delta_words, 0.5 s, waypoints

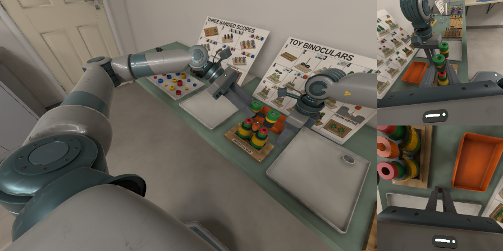R 370 482 353, 0 100 0, 75 0 66, 15. L 222 347 385, 74 50 -45, -52 0 -85, 33. Base. Camera 496, 0 74 67, 100 0 0

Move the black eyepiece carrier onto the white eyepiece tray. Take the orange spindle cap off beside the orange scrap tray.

R up 3 tipaway 0 open 21 L left 1 up 1 away 3 tipaway 0 close 33 B500500500
